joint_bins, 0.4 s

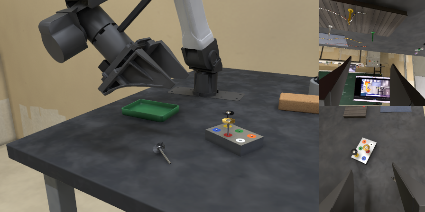R joints -18 22 99 79 47 58, 367 -249 121, -3 72 -69, 99 9 5, 75. L joints 2 -46 144 34 91 -7, 294 302 120, 75 0 -66, 9 99 10, 75. Camera 847 -34 249, -84 -43 -32, -45 89 -3

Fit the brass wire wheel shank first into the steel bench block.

128 128 127 133 129 126 254 128 128 128 128 128 128 255
